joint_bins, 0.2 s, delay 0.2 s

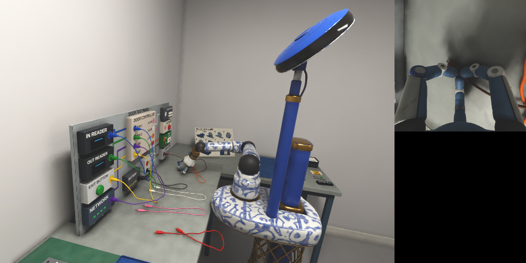R joints 96 92 85 113 70 -59 33, 506 -306 7, 51 -10 -85, -84 17 -52, 7, tips 0 -15 131, 9 4 133, -9 4 132. Torso joints 577. Base. Camera 137 1055 663, 19 -95 -24, -97 -22 8

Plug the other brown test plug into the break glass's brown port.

128 123 132 128 134 126 127 0 128 130 127 127 128 127 129 128 127 128 128 128 128
